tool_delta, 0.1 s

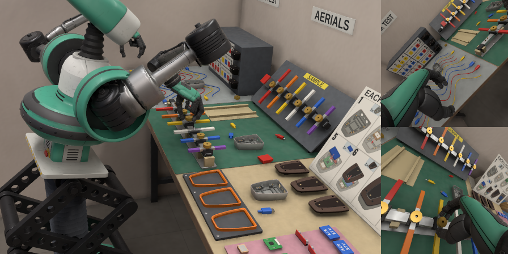R 15 595 1360, 0 100 0, 100 0 -3, 25, tips 15 26 125, 24 66 126, 7 65 125, -10 43 56, -22 42 51. L -237 497 1784, 0 100 0, -100 0 -5, 50, tips 15 -14 125, 24 -79 125, 7 -80 125, -10 -40 66, -21 -39 59. Base. Camera 670, 1 42 91, 100 -4 0

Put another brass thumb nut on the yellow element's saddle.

R499500500500500442510t500497500i500505500m500508500r500498506l500499504 L500500500500500500499t500501500m500500500r500500500l500500500 B500500500
